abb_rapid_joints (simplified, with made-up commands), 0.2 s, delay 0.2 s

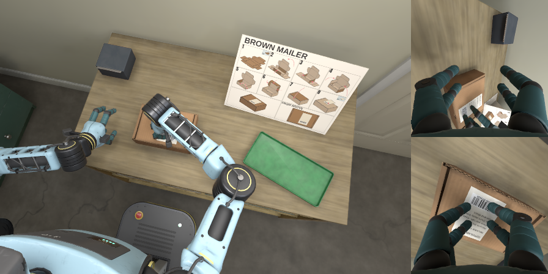R joints 64 20 -80 82 65 -87 -57, 488 -52 912, 2 0 -100, -47 88 -1, 27, tips 19 -22 131, 19 22 131, -19 22 131, -19 -22 131. L joints 35 49 -67 133 8 -85 -105, 457 145 977, 71 2 -71, 71 1 71, 69, tips 19 43 131, 19 -43 131, -19 -42 131, -19 42 131. Torso joints 783. Base. Camera 238 -248 1840, 27 6 -96, 22 -97 0
T_ROB_R: MoveAbsJ [64.5,20.1,-80.5,82.5,65.3,-86.8,-57.2], v10, fine, tool0;
T_ROB_R: g_MoveTo 27.1;
T_ROB_R: Set_thumb [18.7,-21.8,131.0];
T_ROB_R: Set_index [18.6,21.5,130.8];
T_ROB_R: Set_middle [-18.6,21.6,130.7];
T_ROB_R: Set_ring [-18.6,-22.4,131.3];
T_ROB_L: MoveAbsJ [35.3,49.3,-66.7,133.1,7.8,-84.7,-105.2], v10, fine, tool0;
T_ROB_L: g_MoveTo 69.5;
T_ROB_L: Set_thumb [18.7,42.9,131.1];
T_ROB_L: Set_index [18.6,-42.7,131.1];
T_ROB_L: Set_middle [-18.6,-42.3,131.2];
T_ROB_L: Set_ring [-18.6,42.4,131.3];
Set_torso [782.7];
Set_base [0.0,0.0,0.0];

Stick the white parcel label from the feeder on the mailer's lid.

T_ROB_R: MoveAbsJ [63.3,19.7,-81.1,81.4,64.6,-85.5,-57.5], v30, fine, tool0;
T_ROB_R: Set_thumb [18.7,-21.6,131.0];
T_ROB_R: Set_index [18.6,21.6,130.8];
T_ROB_R: Set_middle [-18.6,21.7,130.8];
T_ROB_R: Set_ring [-18.6,-21.7,131.1];
T_ROB_L: MoveAbsJ [35.4,49.2,-66.7,132.9,7.8,-84.6,-105.2], v10, fine, tool0;
T_ROB_L: g_MoveTo 69.8;
T_ROB_L: Set_thumb [18.7,43.0,131.4];
T_ROB_L: Set_index [18.6,-43.1,131.3];
T_ROB_L: Set_middle [-18.6,-42.6,131.2];
Set_base [0.2,0.0,0.0];
